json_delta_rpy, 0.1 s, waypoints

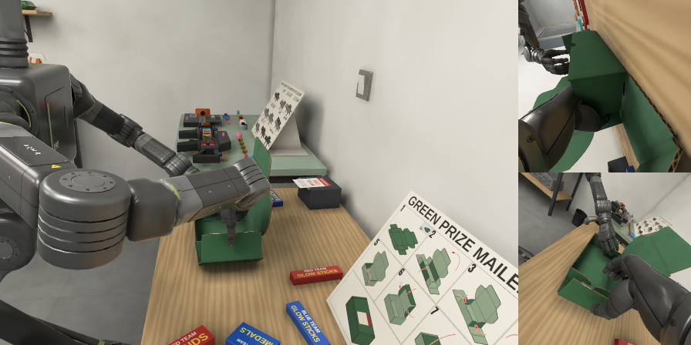R 450 -144 897, 0 17 -98, 2 98 17, 68, tips 15 5 125, 21 90 126, 4 86 126, -12 87 122, -28 90 109. L 492 107 818, 86 -10 -49, 9 99 -6, 0, tips 12 -43 124, 20 -56 126, 4 -55 126, -13 -55 122, -27 -51 110. Base. Camera 342 -895 1325, 21 91 -35, 98 -21 4

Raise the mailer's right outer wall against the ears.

{"right": {"position": {"x": 0.9, "y": -6.1, "z": -6.9}, "rotation": {"roll": 6.1, "pitch": 0.1, "yaw": 0.0}, "grip": 0.92, "thumb": {"thumb_x": 0.0, "thumb_y": -10.7, "thumb_z": -0.1}, "index": {"index_x": 0.0, "index_y": 9.0, "index_z": 0.1}, "middle": {"middle_x": 0.0, "middle_y": 12.1, "middle_z": 0.1}, "ring": {"ring_x": 0.0, "ring_y": 12.0, "ring_z": 0.0}, "little": {"little_x": 0.2, "little_y": 8.1, "little_z": -3.0}}, "left": {"position": {"x": 1.0, "y": 2.0, "z": -12.3}, "rotation": {"roll": 0.1, "pitch": -0.5, "yaw": 0.1}, "thumb": {"thumb_x": 5.2, "thumb_y": -19.0, "thumb_z": -7.9}, "index": {"index_x": -0.2, "index_y": 13.5, "index_z": -5.1}, "middle": {"middle_x": 0.4, "middle_y": 5.8, "middle_z": -2.5}, "ring": {"ring_x": 0.5, "ring_y": 3.8, "ring_z": -1.3}, "little": {"little_x": -0.3, "little_y": -0.9, "little_z": 0.0}}, "base": {"forward": -0.1, "left": -0.8, "turn_left": 0.0}}
